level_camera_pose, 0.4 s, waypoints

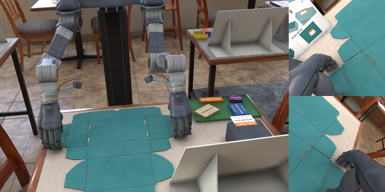R -332 652 849, -1 99 13, 11 13 -98, 70, tips 15 4 124, 21 89 126, 4 90 125, -12 90 122, -27 91 108. L 90 653 894, -2 99 13, -11 -13 99, 70, tips 15 -4 124, 21 -89 125, 4 -90 125, -12 -90 122, -27 -91 108. Base. Camera 1428, -2 50 87, 100 4 0
R417663462499599513511513402070t500500500i500500500m500500500r500500500l500500500 L522663474498599513489487599070t500500500i500500500m500500500r500500500l500500500 B500500500

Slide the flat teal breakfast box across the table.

R415664478498599514510514402070l500501500 L520665489499599514490486599070m500502501l500499500
